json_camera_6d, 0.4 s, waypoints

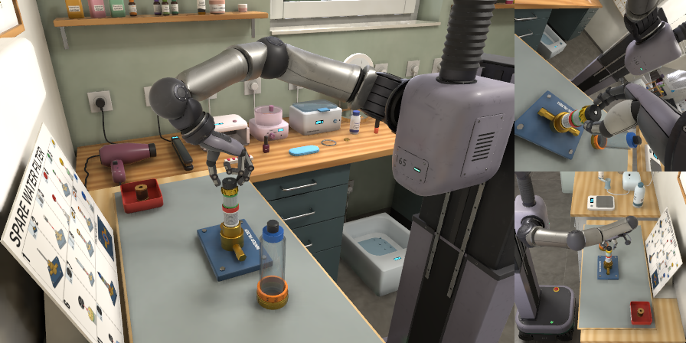R -57 16 738, 1 89 45, 97 -11 21, 32, tips 13 17 105, 20 61 105, 5 61 105, -8 34 55. Base. Camera 533, -1 -89 -45
{"arm": {"position": [-0.057, 0.016, 0.738], "rotation": [-0.236, -0.435, 0.869, 0.972, -0.112, 0.208], "gripper": 0.032, "thumb": [0.013, 0.017, 0.105], "index": [0.020, 0.061, 0.105], "middle": [0.005, 0.061, 0.105], "ring": [-0.008, 0.034, 0.055]}, "base": [0.000, 0.000, 0.000]}

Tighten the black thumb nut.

{"arm": {"position": [-0.056, 0.016, 0.738], "rotation": [0.030, -0.450, 0.893, 0.999, 0.006, -0.031], "gripper": 0.008, "thumb": [0.013, 0.034, 0.101], "index": [0.019, 0.052, 0.104], "middle": [0.005, 0.052, 0.103], "ring": [-0.008, 0.034, 0.053]}, "base": [0.000, 0.000, 0.000]}
